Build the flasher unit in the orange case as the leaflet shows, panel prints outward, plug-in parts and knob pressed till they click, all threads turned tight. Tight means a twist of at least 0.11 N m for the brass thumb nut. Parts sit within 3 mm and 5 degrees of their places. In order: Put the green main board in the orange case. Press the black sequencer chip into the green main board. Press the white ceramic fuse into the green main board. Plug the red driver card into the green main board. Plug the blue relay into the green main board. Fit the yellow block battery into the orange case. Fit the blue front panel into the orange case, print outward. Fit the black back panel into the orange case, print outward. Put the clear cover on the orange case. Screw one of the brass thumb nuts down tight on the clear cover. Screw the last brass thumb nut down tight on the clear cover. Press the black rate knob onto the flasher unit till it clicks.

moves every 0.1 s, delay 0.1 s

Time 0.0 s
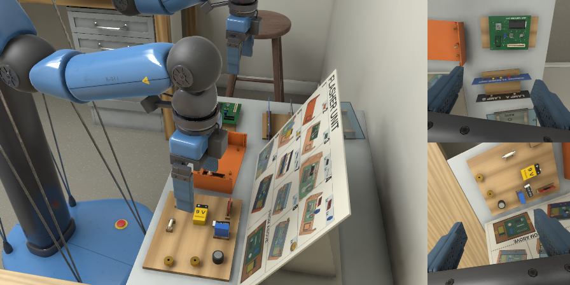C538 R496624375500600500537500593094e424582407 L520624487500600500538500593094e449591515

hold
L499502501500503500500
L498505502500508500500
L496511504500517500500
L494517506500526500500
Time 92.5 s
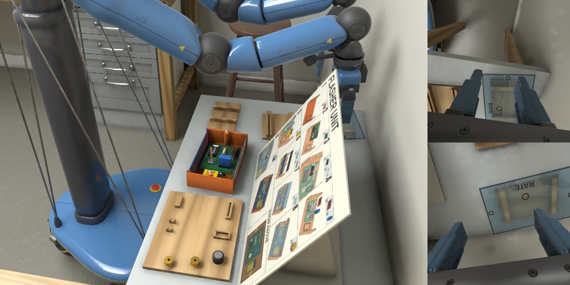C538 R584648470509599506506493600094e502608468 L586649516498600494598501480047e515608548

R510514506503498496500 L509514497504490499500
R510517506503498496500 L509517497504490499500
R508515505502499497500 L506515498503493499500
R504511503501499498500 L504511499502496499500
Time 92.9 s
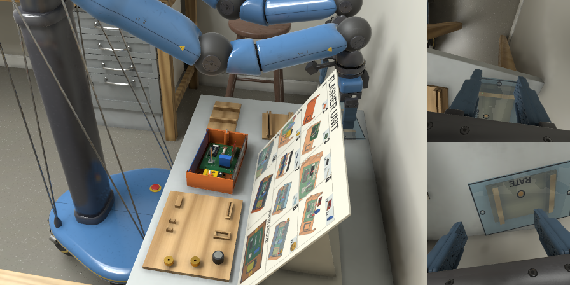C538 R589655473513599511503489599094e502608468 L590656515499600499600501494047e517604546

R501505502 L502506499
L500501500500499500500
R499500500
hold
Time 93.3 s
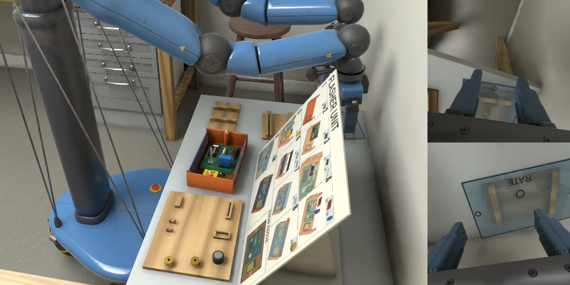C538 R589657474514598512502488599094e501608468 L591658515500600500600500497047e517603545

R500501500 L500501500
R500504500 L500505499
R500509501 L499509498
R500515501 L498515498
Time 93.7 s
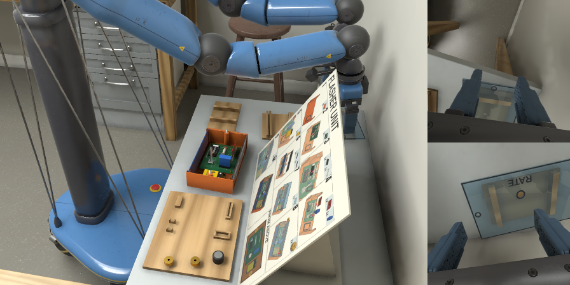C538 R589659474514598512502488599094e501608468 L591660515500600500600500497047e517603545

R500519502 L498519497
R499517503 L499517497
R499511504 L500511496
R500506505 L500506495
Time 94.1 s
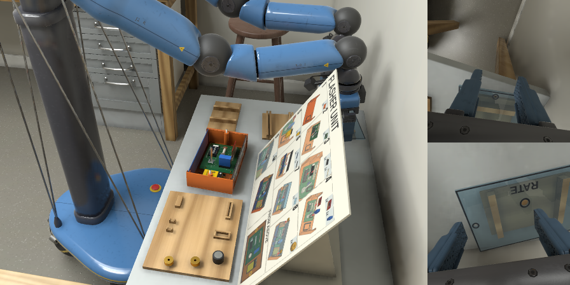C538 R589666475514598512502488599094e501609469 L591667513500600500600500497047e517603544

R500502506 L499502494
R500500505 L500500495
R500500506 L500500495
hold
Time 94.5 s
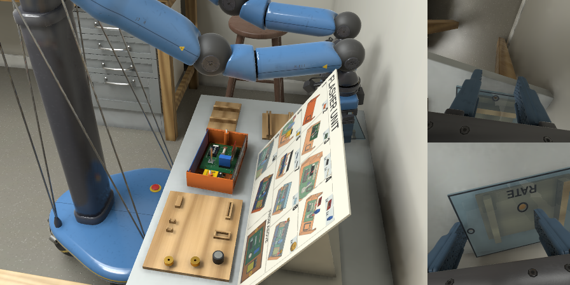C538 R590667476515598510503489599094e501609470 L591668512500600501600500497047e518601543

hold
R500498506 L499498495
R500495506 L499496495
R499489506502499500500 L499490494
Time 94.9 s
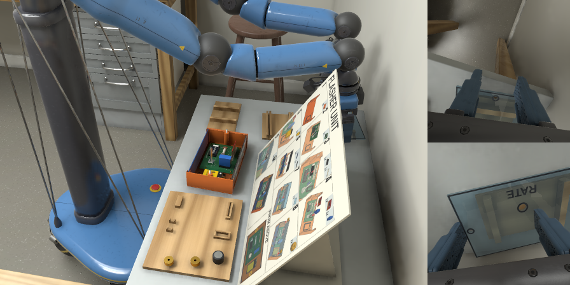C538 R590666476514598510503490599094e501609470 L591668512500600502600501497047e518601543

R499484505 L499483494
R497479505 L497477494
R495475504 L496475493
R494476503 L495476492
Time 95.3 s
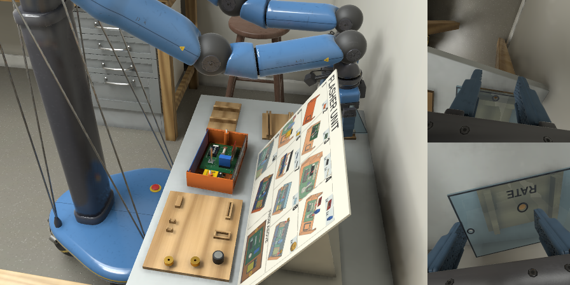C538 R589659475515598510503489599094e501609470 L590661512500600502600500497047e517603543

R494480503502500501500 L494479492
R494487503 L494485492498501500500
R495492504502500500500 L495491492
R497496505
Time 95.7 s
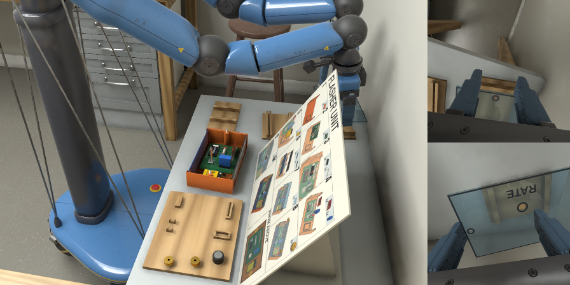C538 R587652474514598510504489599094e500611469 L588653511500600502600500496047e516604543

hold
R499499506 L499498495
hold
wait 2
R499496506e500496501 L499495495e499497499
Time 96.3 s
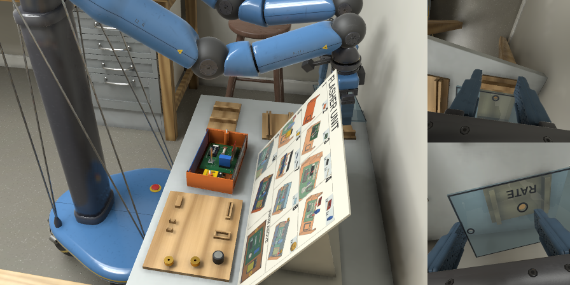C538 R586651474514598510504489599094e500611469 L588653511500600502600500496047e516604543

R500490506e500491501 L499490495e499491499
R500484506e500484501 L499484495e499485499
R499478506e500480501 L499478495e499480499
R499473506e501478501 L499473495e500478499
